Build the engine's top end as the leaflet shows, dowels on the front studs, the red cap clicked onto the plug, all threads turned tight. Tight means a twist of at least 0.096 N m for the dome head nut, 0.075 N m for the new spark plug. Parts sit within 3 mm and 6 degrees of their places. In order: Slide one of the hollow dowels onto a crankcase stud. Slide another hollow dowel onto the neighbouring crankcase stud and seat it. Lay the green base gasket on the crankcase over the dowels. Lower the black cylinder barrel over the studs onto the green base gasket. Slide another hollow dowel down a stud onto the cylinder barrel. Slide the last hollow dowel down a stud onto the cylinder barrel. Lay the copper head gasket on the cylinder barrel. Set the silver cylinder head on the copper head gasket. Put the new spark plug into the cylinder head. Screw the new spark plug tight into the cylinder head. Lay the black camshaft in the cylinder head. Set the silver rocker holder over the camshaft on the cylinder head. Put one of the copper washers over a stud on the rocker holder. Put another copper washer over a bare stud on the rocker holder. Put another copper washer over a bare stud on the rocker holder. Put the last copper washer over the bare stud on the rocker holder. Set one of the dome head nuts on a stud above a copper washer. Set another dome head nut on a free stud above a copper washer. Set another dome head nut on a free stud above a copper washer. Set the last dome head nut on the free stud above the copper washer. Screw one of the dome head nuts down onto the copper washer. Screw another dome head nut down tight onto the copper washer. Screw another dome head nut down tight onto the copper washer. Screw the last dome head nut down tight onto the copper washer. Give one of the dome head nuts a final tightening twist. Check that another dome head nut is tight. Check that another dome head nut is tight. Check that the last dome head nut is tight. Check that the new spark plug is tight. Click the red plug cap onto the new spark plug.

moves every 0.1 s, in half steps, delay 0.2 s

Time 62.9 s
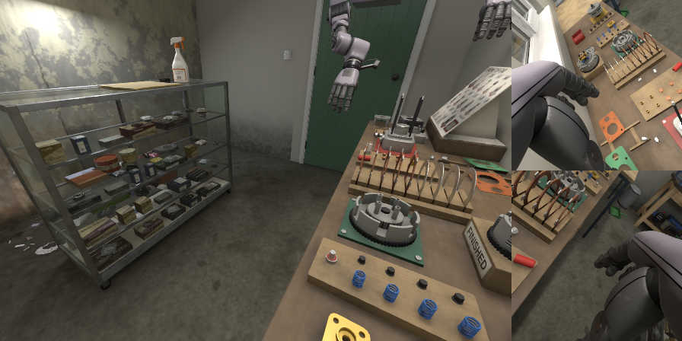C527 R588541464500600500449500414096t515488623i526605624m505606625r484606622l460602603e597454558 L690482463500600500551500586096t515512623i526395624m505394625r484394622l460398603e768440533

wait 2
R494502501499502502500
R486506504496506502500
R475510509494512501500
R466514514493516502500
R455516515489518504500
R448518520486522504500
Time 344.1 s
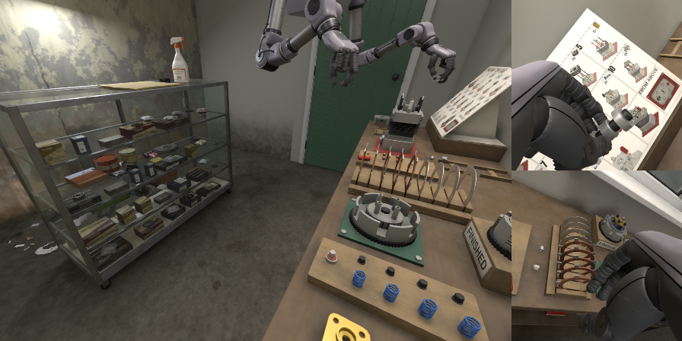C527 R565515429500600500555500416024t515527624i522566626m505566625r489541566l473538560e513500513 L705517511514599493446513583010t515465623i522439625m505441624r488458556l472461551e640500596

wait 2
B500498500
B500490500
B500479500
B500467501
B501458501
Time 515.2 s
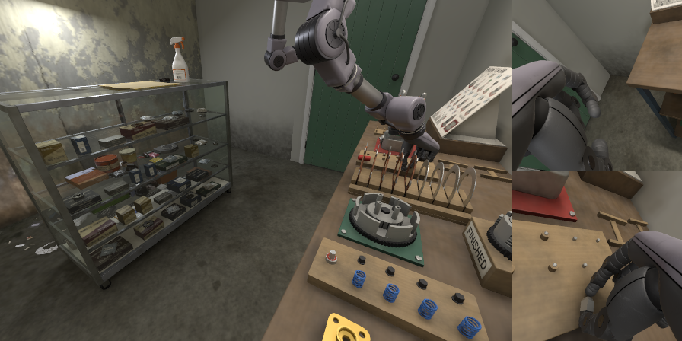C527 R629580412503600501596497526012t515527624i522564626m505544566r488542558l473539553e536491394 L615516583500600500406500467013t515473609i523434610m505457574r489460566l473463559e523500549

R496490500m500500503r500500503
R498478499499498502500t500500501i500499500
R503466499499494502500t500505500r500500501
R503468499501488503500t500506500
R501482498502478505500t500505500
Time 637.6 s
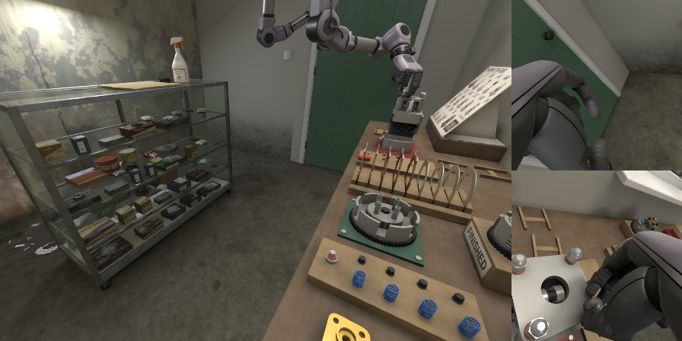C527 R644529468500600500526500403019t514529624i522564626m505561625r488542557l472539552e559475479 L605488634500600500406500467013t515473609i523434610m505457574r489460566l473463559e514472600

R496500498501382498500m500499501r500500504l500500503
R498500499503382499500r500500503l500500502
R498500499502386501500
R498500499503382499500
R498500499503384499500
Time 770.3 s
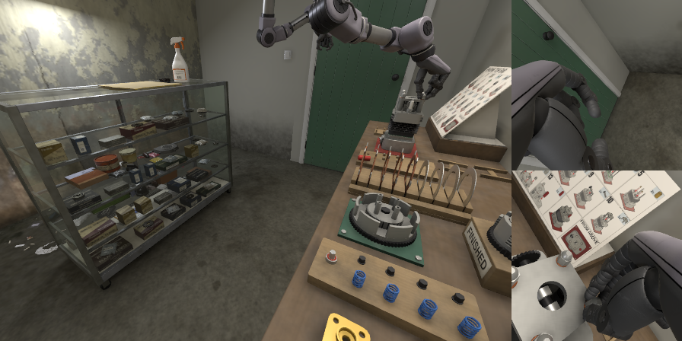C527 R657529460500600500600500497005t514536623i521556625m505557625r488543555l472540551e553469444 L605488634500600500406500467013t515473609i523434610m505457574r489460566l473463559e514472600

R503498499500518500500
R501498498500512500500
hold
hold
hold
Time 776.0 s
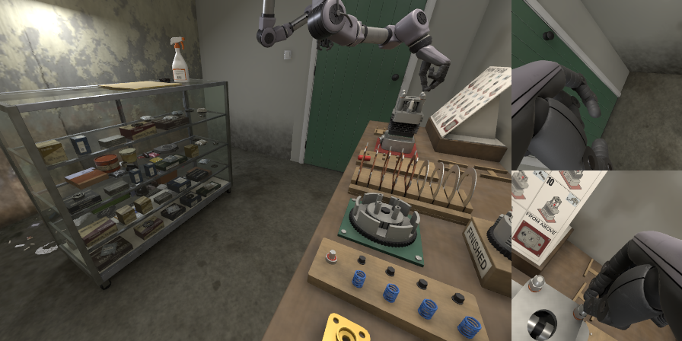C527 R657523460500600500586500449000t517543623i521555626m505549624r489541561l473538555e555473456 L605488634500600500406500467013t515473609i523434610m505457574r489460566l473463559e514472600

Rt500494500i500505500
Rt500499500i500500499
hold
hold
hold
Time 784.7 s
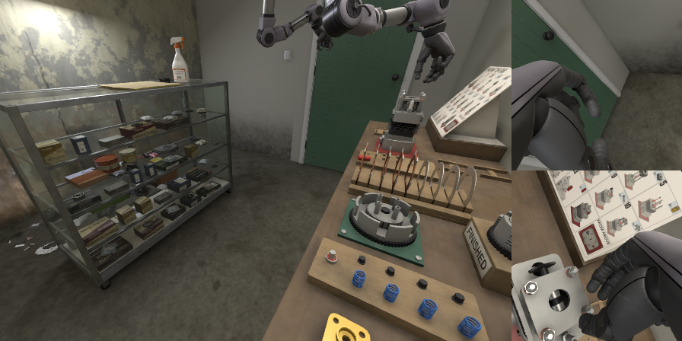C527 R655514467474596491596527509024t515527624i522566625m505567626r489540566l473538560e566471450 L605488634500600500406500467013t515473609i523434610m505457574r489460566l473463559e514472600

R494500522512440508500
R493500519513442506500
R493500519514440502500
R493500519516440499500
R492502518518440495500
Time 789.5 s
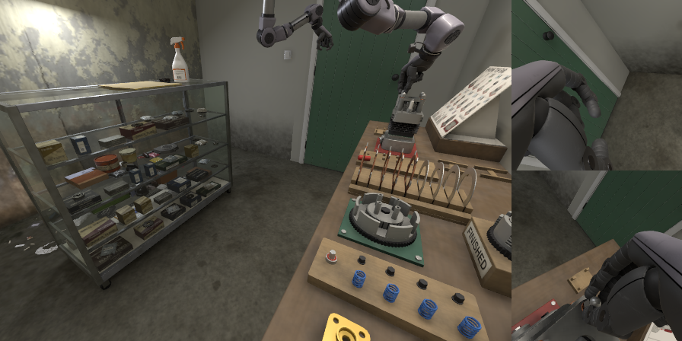C527 R651528481500600500514500599006t514536624i521558625m505555625r489540561l473538556e573467442 L605488634500600500406500467013t515473609i523434610m505457574r489460566l473463559e514472600

R501500503498598499500t503520492r500501497l500501498
R501500503499606497500
R502500501499604497500
R502500501499606497500r500501499l500501498
R502500501498606499500
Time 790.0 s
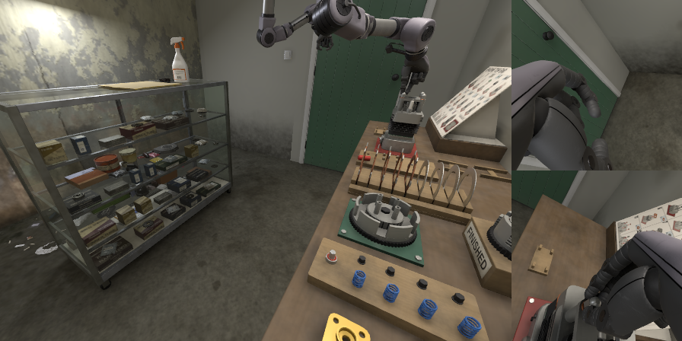C527 R651528481499600500581501559006t515536624i521558625m505555625r488541557l473539553e555471449 L605488634500600500406500467013t515473609i523434610m505457574r489460566l473463559e514472600

R502500501498604499500
R504500502498604499500
R504500502498590499500
R504498502497576501500
R502498501497546501500
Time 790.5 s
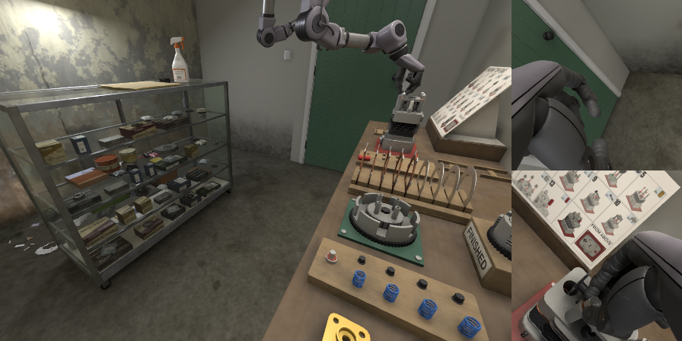C527 R651528482500600501591500458006t514536624i521557625m505555625r488542556l472539551e549474478 L605488634500600500406500467013t515473609i523434610m505457574r489460566l473463559e514472599

hold
hold
R502498501500500500500
hold
Rt503515495i499491497m500493497l500501500
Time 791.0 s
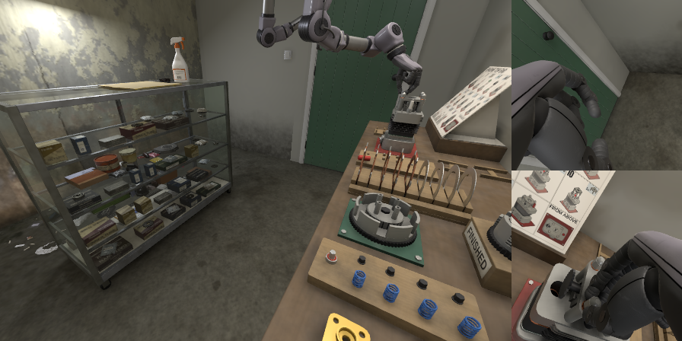C527 R651528482500600500576500435006t514535624i521558626m505555625r488542556l472540551e552474482 L605488634500600500406500467013t515473609i523434610m505457574r489460566l473463559e514472600

Rt501505499i500497499m500498499
R502500501t500499500i500501500m500501500l500499500
R502500501500498500500l500499500
R502500501500494500500i500501500m500501500
R502500501500484500500t500500499i500501500m500501500
R502500501500474500500t500498500i500503500m500503500
R499500502500454500500t500494500i501506500m500509499r500499503l500499502
R497500501500434500500t501492500i501507500m500511499r500499505l500499505
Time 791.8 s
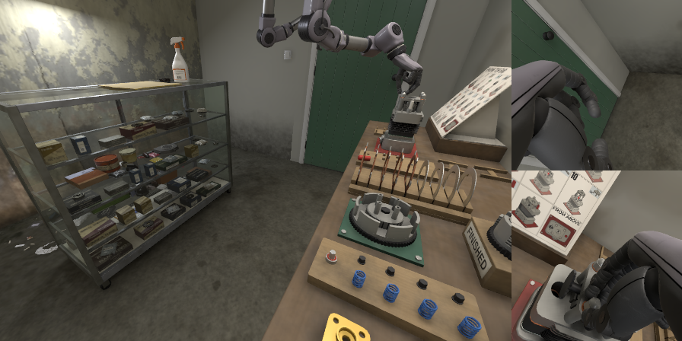C527 R652528482501600500581499442011t514532624i522560626m505558626r488542556l472539551e551474480 L605488634500600500406500467013t515473609i523434610m505457574r489460566l473463559e514472600

R497502497499418502500t501495500m500507500r500499505l500499505
R499500497502410501500t501499500i500502500m500502500r500499506l500499505
R500498500502406501500m500499500r500499505l500499504
R498500499500406500500r500499504
R498500499500406500500t500501500
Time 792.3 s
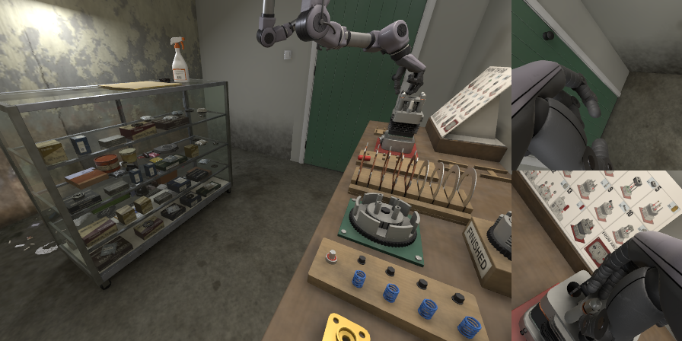C527 R651528482500600500600500498026t515526624i522567626m505568625r489541562l473538557e548474467 L605488634500600500406500467013t515473609i523434610m505457574r489460566l473463559e514472600

R499500497502406501500
R499500497502406501500
R499498497502406501500
R498498499501416503500
R500498500501426503500
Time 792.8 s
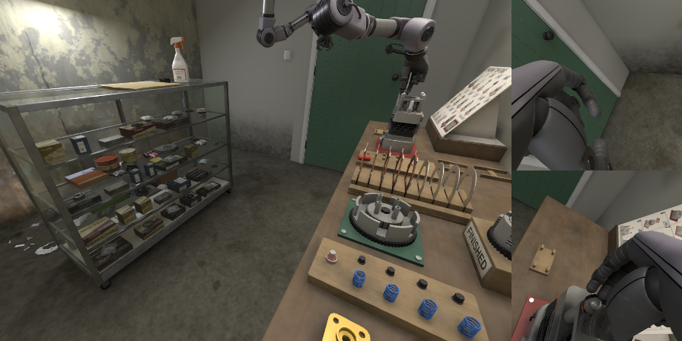C527 R651528481501600499559500581025t515527624i522567626m505567625r489540566l473537559e562469442 L605488634500600500406500467013t515473609i523434610m505457574r489460566l473463559e514472600

R501500498502454501500
R501500498502482501500
hold
hold
Rt500501500i500497499m500499500
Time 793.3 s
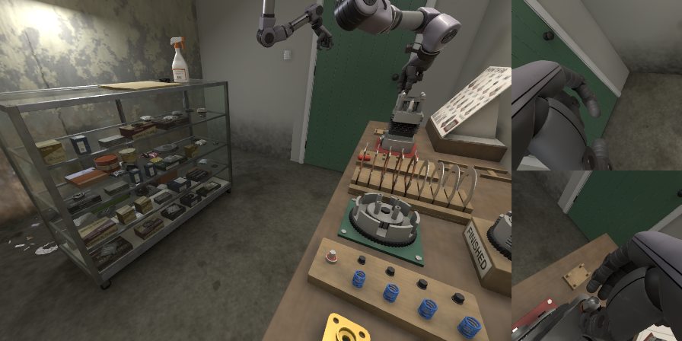C527 R651528481501600500518500598024t515527624i522567626m505567625r489540566l473537559e571467441 L605488634500600500406500467013t515473609i523434610m505457574r489460566l473463559e514472599

Rt500504500i499494499m500496500
Ri499495500m500496500
Rt500504500i500496500m500495500
Rt500503500i500496500m500495500
Rt500503500i500495500m500495500
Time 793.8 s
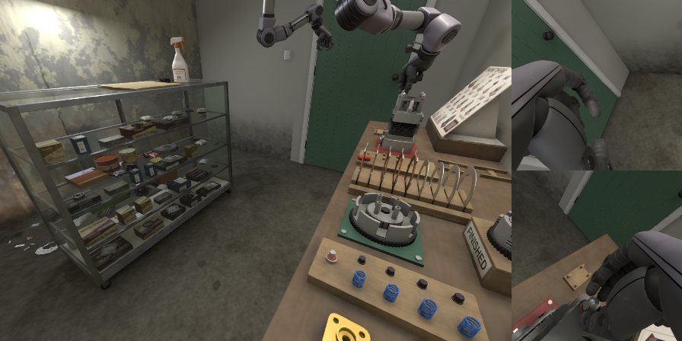C527 R651528481500600500519500598018t515530624i522562625m505564625r489540566l473537559e572467441 L605488634500600500406500467013t515473609i523434610m505457574r489460566l473463559e514472600

Rt500503500m500495500
Rt500499500i500501500m500495500
Rm500495500
Rm500497500
Rt500508498i499494499m500498498r500500499
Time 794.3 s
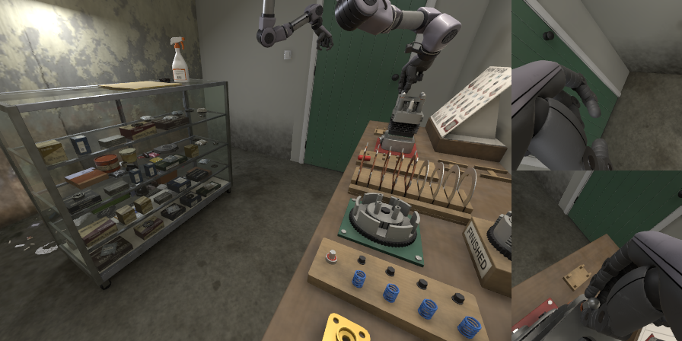C527 R651528481500600500519500598010t515532624i522559626m505556625r489540566l473537559e572467441 L605488634500600500406500467013t515473609i523434610m505457574r489460566l473463559e514472600

Rt501513497i499491498m500496497r500500497l500500497
R498500499500502500500t501510497i499493498
R498500499500510500500t501511497i499493498m500496498r500500497
R500500500499522502500t502513496i499492497m500495498r500500497l500500498
R499500502499544502500t502513496i499491497m500494497l500500498
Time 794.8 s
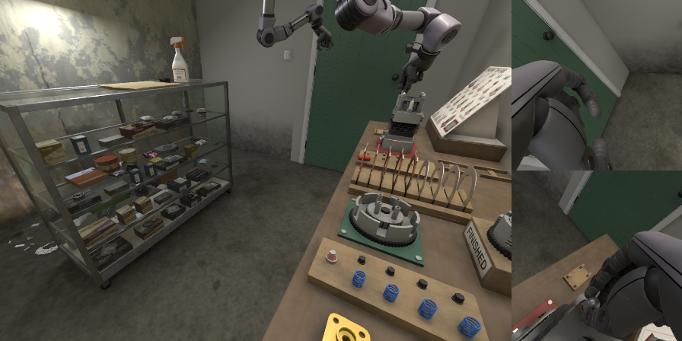C527 R651528481500600500519500598007t515534624i521558626m505555625r489540563l473537557e571467441 L605488634500600500406500467013t515473609i523434610m505457574r489460566l473463559e514472600

R499502502500566500500r500500497l500500498
R497502501500582500500t503515495r500501497l500500498
R499500502500590500500t503517494i499490496l500501498
R499500502499596497500t503519493i499489496m500494497r500501498l500501498
R499502502499596497500t504520493m500493497r500501498
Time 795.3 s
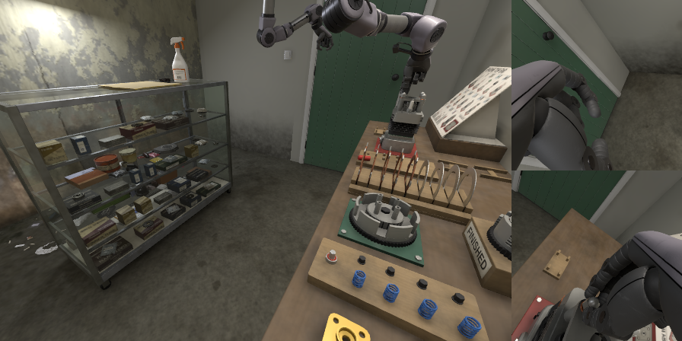C527 R651528481499600500562501579006t514535624i521558626m505554624r489540559l473537554e560469443 L606488634500600500406500467013t515473609i523434610m505457574r489460566l473463559e514472600

R498500504498598499500i499488496l500501499
R501500503498598499500r500501499l500501499
R501502503498596499500
R503500503498594499500
R503500503500588500500i499488495m500494497r500501500l500501499
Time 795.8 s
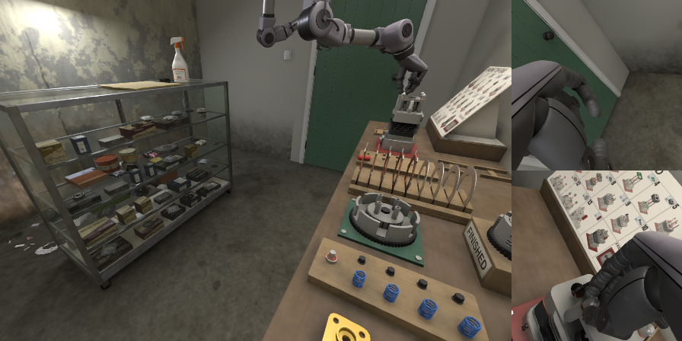C527 R651528481500600500600500500005t514535624i521558626m505553624r488542556l473539552e547474466 L605488634500600500406500467013t515473609i523434610m505457574r489460566l473463559e514472599

R503500503500576500500
R503500503498544499500
R503500503498516499500
hold
hold
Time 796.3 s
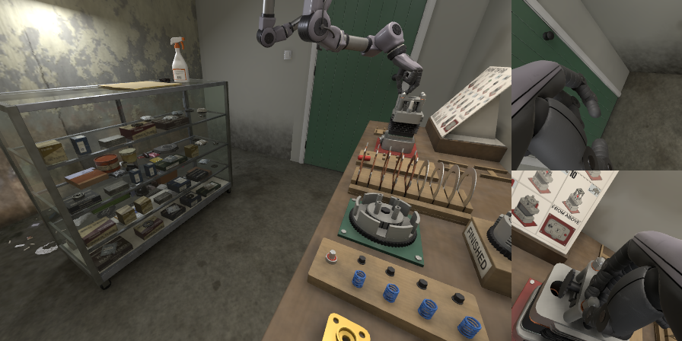C527 R651528481500600500576500436005t514535624i521557625m505554624r488543556l472540551e552474482 L605488634500600500406500467013t515473609i523434610m505457574r489460566l473463559e514472599

Rt504515495i499491497m500495498
R503500503500498500500t501505499i500497499m500498499
R503500503502496501500t500499500i500501500m500501500
R503500503502494501500
R501500503500486500500t500499500i500501500m500501500
R501500503500472500500m500501500
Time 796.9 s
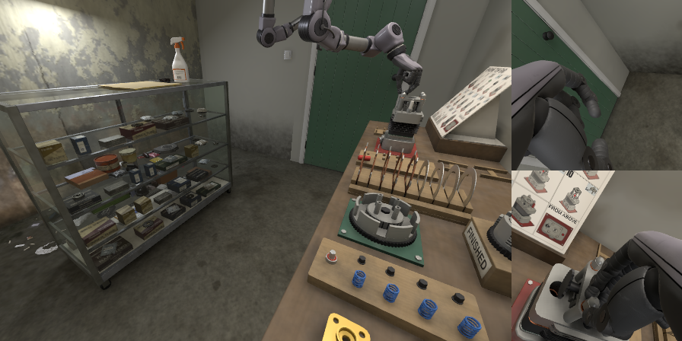C527 R651528481500600500577500436008t513533624i521559626m505555625r488543556l472540551e552474482 L605488634500600500406500467013t515473609i523434610m505457574r489460566l473463559e514472600

R501502503500452500500t500498500i500503500m500503500
R501500503500434500500t501494500i501506500m500509500r500499503l500499502
R500500500500418500500t501493500i501507500m500512500r500499505l501498505
R498500499500408500500t501496500r500499505l501498507
R499500497502406501500t501499500i500502500m500503500r500499505
